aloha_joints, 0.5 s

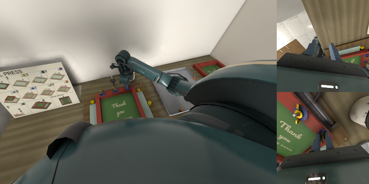R joints 42 26 -41 92 -134 108 171, 484 -186 892, 0 -1 -100, 74 -67 1, 17. L joints 88 87 -83 129 -87 95 -92, 318 351 1036, -1 0 -100, 71 -71 -1, 45. Torso joints 446. Base. Head -31 53. Camera 92 -38 1365, 52 -31 -80, -51 -86 0
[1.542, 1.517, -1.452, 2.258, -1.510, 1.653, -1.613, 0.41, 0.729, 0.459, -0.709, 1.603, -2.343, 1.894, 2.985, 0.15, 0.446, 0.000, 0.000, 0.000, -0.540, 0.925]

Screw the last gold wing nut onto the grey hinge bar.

[1.543, 1.516, -1.451, 2.258, -1.510, 1.654, -1.612, 0.41, 0.685, 0.421, -0.641, 1.607, -2.411, 1.927, 3.000, 0.47, 0.445, 0.000, 0.000, 0.000, -0.539, 0.925]
